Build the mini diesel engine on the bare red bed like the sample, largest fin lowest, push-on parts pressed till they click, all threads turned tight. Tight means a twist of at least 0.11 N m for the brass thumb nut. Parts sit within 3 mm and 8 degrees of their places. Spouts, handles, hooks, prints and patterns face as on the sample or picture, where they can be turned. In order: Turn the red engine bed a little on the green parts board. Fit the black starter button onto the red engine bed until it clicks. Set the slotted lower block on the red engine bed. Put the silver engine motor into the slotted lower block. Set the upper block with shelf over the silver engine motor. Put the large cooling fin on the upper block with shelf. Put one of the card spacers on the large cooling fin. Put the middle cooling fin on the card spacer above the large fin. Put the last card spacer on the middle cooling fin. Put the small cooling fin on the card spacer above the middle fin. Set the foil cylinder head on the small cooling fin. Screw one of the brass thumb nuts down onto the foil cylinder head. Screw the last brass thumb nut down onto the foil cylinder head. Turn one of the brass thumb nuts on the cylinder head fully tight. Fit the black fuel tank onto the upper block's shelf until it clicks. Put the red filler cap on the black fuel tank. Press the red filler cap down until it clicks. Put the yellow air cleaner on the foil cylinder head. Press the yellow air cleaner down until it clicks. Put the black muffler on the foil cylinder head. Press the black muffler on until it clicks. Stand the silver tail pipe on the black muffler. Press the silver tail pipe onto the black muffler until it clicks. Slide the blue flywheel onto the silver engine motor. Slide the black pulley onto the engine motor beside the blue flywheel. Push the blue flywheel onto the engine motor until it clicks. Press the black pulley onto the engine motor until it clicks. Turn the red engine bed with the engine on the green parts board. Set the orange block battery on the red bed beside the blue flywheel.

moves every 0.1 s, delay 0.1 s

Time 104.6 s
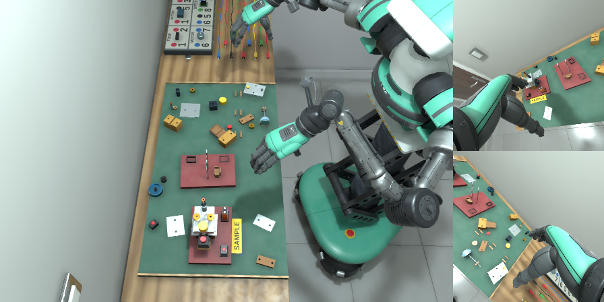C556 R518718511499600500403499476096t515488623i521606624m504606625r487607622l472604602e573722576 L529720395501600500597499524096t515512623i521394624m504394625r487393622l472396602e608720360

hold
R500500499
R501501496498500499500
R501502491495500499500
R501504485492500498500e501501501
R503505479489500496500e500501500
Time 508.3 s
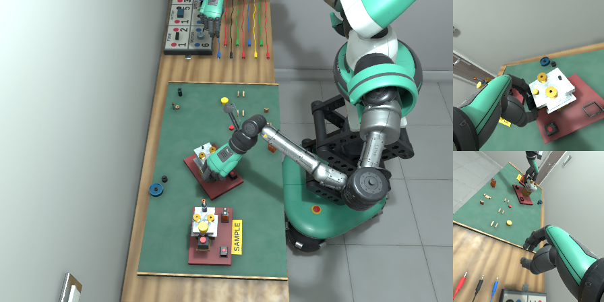C556 R487741550498600500476499403019t515530624i524564625m506564625r490540566l478539559e562714610 L490765412497600507584499554040t516481624i524426626m506426625r490458558l479460553e585729377

Lt499499500m500501500r500503504l500500502
Lt500498500r500502503l500500502
Lr500501503
Lt500499500r500500502
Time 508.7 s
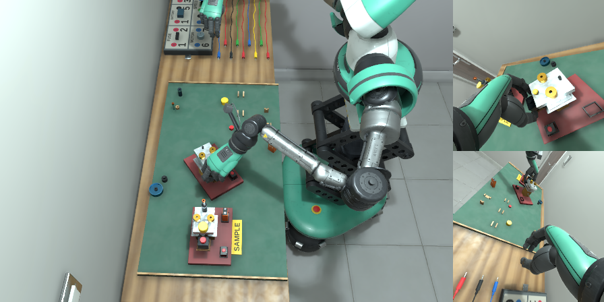C556 R487741550498600500475499403019t515530624i524564625m506564625r490540566l478539559e562714610 L490765412497600507584499554038t515480624i524427626m506427625r490461563l478460557e585729377

L500499500r500500502l501500502
hold
Lr500499501
Lr500499501l500500501
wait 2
L500492500
L501483500
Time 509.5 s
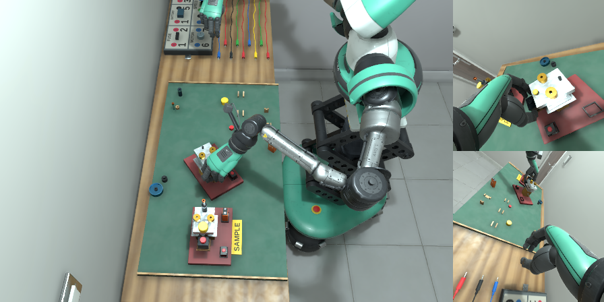C556 R487741550498600500475499403019t515530624i524564625m506564625r490540566l478539559e562714610 L490765412497600507584499554038t515479624i524427626m506427625r490460566l478461559e585729377

L501470503500500501500
L502460506
L503461514499501500500
L505469522499503499500
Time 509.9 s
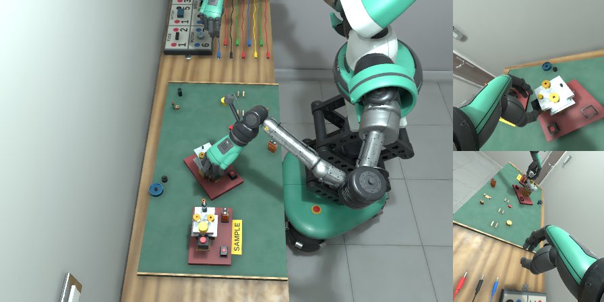C556 R487741550498600500475499403019t515530624i524564625m506564625r490540566l478539559e562714610 L490751413496600507584500554038t515479624i524427626m506427625r490460566l478461559e581728379

L506484533499505499500
L507496541499506499500
L509510550498508499500
L510519555498510499500e479508513
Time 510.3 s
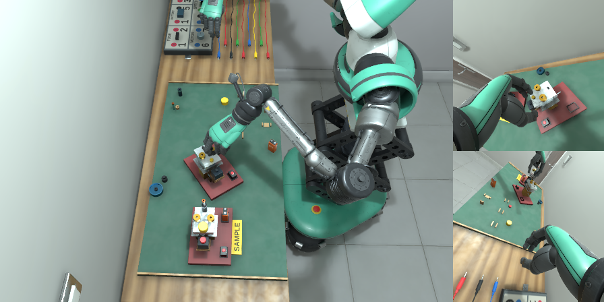C556 R487741550498600500475499403019t515530624i524564625m506564625r490540566l478539559e562714610 L493746428498600505588500548038t515479624i524427626m506427625r490460566l478461559e573730383

L511528558498511498500
L511532557498511499500
L511534557498511499500
L511535555498510499500
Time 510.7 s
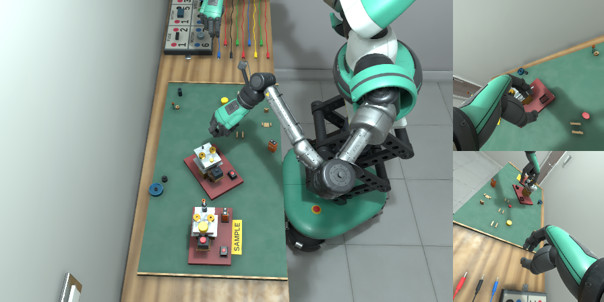C556 R487741550498600500476499403019t515530624i524564625m506564625r490540566l478539559e562714610 L497758451500600502594500534038t515479624i524427626m506427625r490460566l478461559e564735390

L510535550498508499500
L508535542499506499500e484515522
L505530527499504500500
L503524512
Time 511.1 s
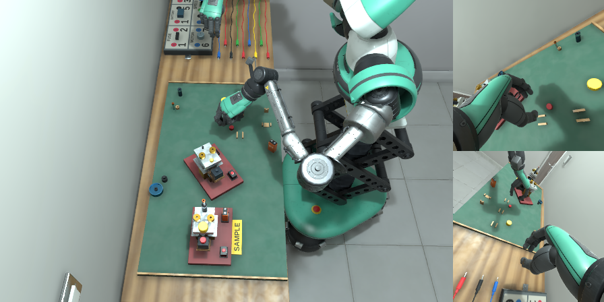C556 R487741550498600500476499403019t515530624i524564625m506564625r490540566l478539559e562714610 L501772470501600499597499524038t515479624i524427626m506427625r490460566l478461559e557742399

L502514503
hold
L500500500
hold
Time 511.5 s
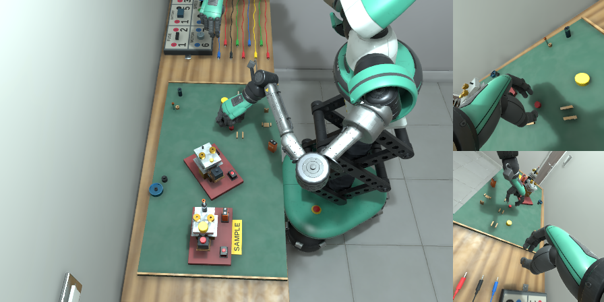C556 R487741550498600500476499403019t515530624i524564625m506564625r490540566l478539559e562714610 L501777472501600499597500523038t515479624i524427626m506427625r490460566l479461559e557743399

hold
hold
L500504500
L499509500
L499513501
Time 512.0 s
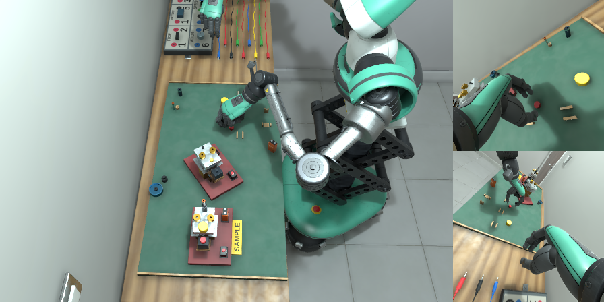C556 R487741550498600500475499403019t515530624i524564625m506564625r490540566l478539559e562714610 L501779472501600499597500523038t515479624i524427626m506427625r490460566l479461559e557744400

L499514501501500500500
L500513501
L500511500
L501507500
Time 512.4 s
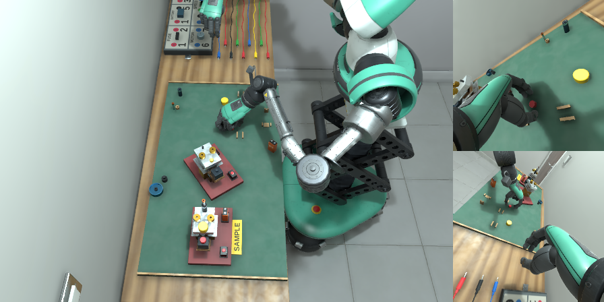C556 R487741550498600500475499403019t515530624i524564625m506564625r490540566l478539559e562714610 L501784472501600500597499523038t515479624i524427626m506427625r490460566l478461559e558746400

hold
Li499500500
hold
Lt500498500i499504500m500502500
Lt500496500i500505500m500505500
Li500506500
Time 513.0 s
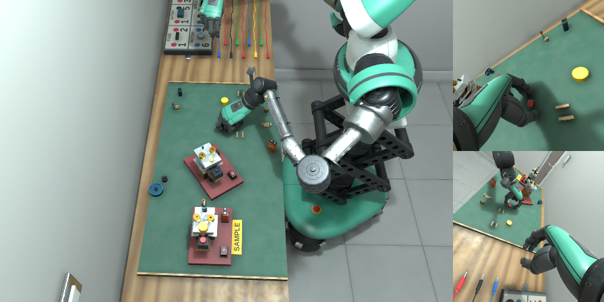C556 R487741550498600500475499403019t515530624i524564625m506564625r490540566l478539559e562714610 L501785472501600500597500523034t515478624i524428626m506429625r490460566l479461559e558746399

Lt500496500i500507499m500505500
Lt500497500i500507499m500505500
Lt500497500i500507499m500505500
Lt500497500i500504500m500505500
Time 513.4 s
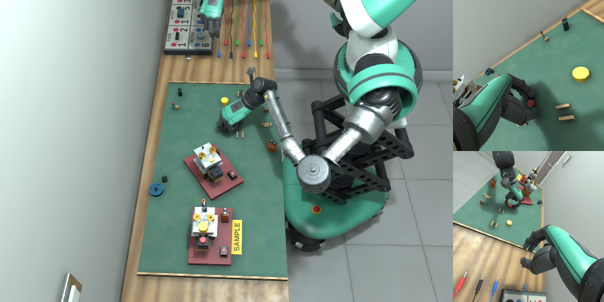C556 R487741550498600500475499403019t515530624i524564625m506564625r490540566l478539559e562714610 L501785472501600500597499523024t515474624i524436625m506435625r490460566l479461559e558746399

Lt500496500i500504500m500505500
Lt500496500i500504500m500505500
Lt500495500i500504500m500505500
Lt500494500i500504500m500505500
